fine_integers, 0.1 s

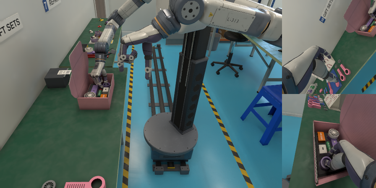R 490 -89 33, -17 29 -94, 88 47 -1, 4, tips 15 33 124, 16 61 125, 7 43 70, -10 40 61, -21 39 56. L 556 391 392, 32 11 -94, -67 73 -14, 51, tips 15 6 125, 21 -77 126, 6 -44 74, -10 -40 66, -21 -39 60. Camera 780 826 671, -41 -69 -60, -86 51 0
48994,-8868,3261,-14586,-24276,-2440,414,1487,3283,12406,1551,6075,12524,662,4320,6962,-963,4006,6137,-2143,3949,5553,55649,39066,39206,-10431,25904,-210,5139,1522,632,12461,2069,-7655,12579,618,-4359,7436,-965,-3983,6629,-2106,-3896,5967

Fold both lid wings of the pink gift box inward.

49032,-8887,4421,-14586,-24278,-2443,464,1499,3335,12414,1554,6176,12525,660,4343,7315,-962,4004,6334,-2138,3926,5732,55655,39052,39201,-10412,25913,-214,5147,1561,584,12493,2066,-7673,12581,619,-4357,7504,-971,-3982,6635,-2058,-3879,5914
